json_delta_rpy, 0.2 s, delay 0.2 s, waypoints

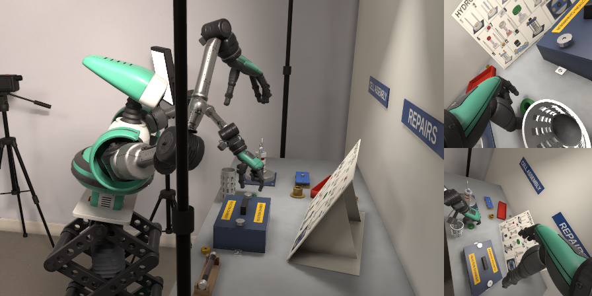R 434 -244 423, 0 -1 -100, 91 42 0, 96, tips 15 -12 123, 21 106 124, 4 106 125, -13 107 122, -28 104 102. L 510 20 50, 0 1 -100, -87 49 1, 36, tips 15 -12 125, 15 -81 125, 7 -44 74, -10 -40 66, -21 -39 59. Base. Camera 253 -1455 629, 9 96 -28, 100 -9 1

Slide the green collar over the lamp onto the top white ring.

{"right": {"position": {"x": 0.1, "y": 0.0, "z": -0.1}, "rotation": {"roll": 0.1, "pitch": 0.1, "yaw": -0.5}}, "left": {"position": {"x": 0.0, "y": -2.4, "z": -25.3}, "rotation": {"roll": -0.3, "pitch": 0.1, "yaw": 0.8}, "thumb": {"thumb_x": 0.0, "thumb_y": 0.1, "thumb_z": 0.0}, "index": {"index_x": 0.1, "index_y": 0.1, "index_z": 0.0}, "middle": {"middle_x": 0.0, "middle_y": 0.0, "middle_z": -0.9}, "ring": {"ring_x": -0.1, "ring_y": 0.0, "ring_z": -0.3}, "little": {"little_x": 0.4, "little_y": 0.0, "little_z": 0.0}}, "base": {"forward": 0.2, "left": 0.1, "turn_left": 0.1}}
